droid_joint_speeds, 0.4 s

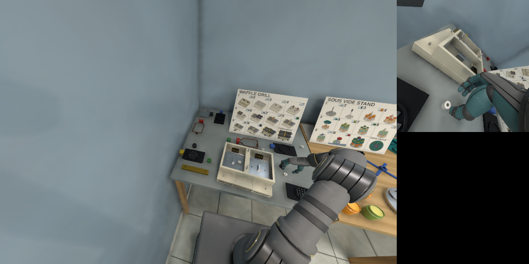R joints 35 48 -8 76 42 76 -128, 461 -216 58, 0 0 -100, 36 93 0, 34, tips 13 16 104, 20 63 106, 5 62 105. Torso joints 580. Base. Camera 20 175 694, 69 15 -71, 21 -98 0

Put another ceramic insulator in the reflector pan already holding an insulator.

[0.01, 0.07, 0.01, -0.02, 0.01, -0.04, -0.03, 0.58, 0.000, 0.000, 0.000, 0.000, 0.000, 0.000, 0.000, 0.000, 0.000, 0.000, 0.000, 0.000, 0.000]
